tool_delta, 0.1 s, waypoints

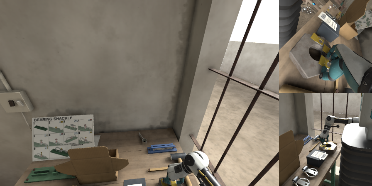R 187 743 320, 1 100 0, -100 1 0, 20, tips 17 23 106, 17 73 107, 6 43 72, -10 41 64, -21 39 58. Base. Camera 789, 0 47 88, 100 0 0

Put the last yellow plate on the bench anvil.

R500500500500500501498t500501500i500499500m500500498r500500499l500500499 B501500500
